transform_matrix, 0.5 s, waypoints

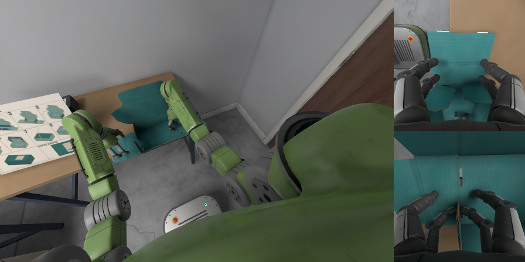R 560 -119 16, -5 0 -100, -2 100 0, 66, tips 17 -47 147, 18 35 146, -18 5 143, -18 -8 144. L 536 198 48, 11 -12 -99, 99 4 11, 79, tips 19 47 147, 18 -48 147, -18 -49 146, -18 49 147. Base. Camera 93 -26 690, 48 -22 -85, -41 -91 0
right matrix: -0.999 -0.023 -0.048 0.560 -0.023 1.000 0.000 -0.119 0.048 0.001 -0.999 0.016; gripper: 0.066; thumb: 0.017 -0.047 0.147; index: 0.018 0.035 0.146; middle: -0.018 0.005 0.143; ring: -0.018 -0.008 0.144
left matrix: -0.022 0.994 0.110 0.536 0.992 0.035 -0.118 0.198 -0.121 0.107 -0.987 0.048; gripper: 0.079; thumb: 0.019 0.047 0.147; index: 0.018 -0.048 0.147; middle: -0.018 -0.049 0.146; ring: -0.018 0.049 0.147
base: 0.000 0.000 0.000

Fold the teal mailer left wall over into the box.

right matrix: -0.998 -0.023 -0.056 0.557 -0.023 1.000 -0.001 -0.120 0.056 0.001 -0.998 0.003; gripper: 0.073; thumb: 0.017 -0.050 0.147; index: 0.018 0.039 0.147; middle: -0.018 -0.005 0.138; ring: -0.018 0.005 0.139
left matrix: -0.214 0.907 0.362 0.497 0.974 0.226 0.010 0.247 -0.073 0.355 -0.932 0.040; index: 0.018 -0.048 0.146; middle: -0.018 -0.048 0.146; ring: -0.018 0.048 0.147
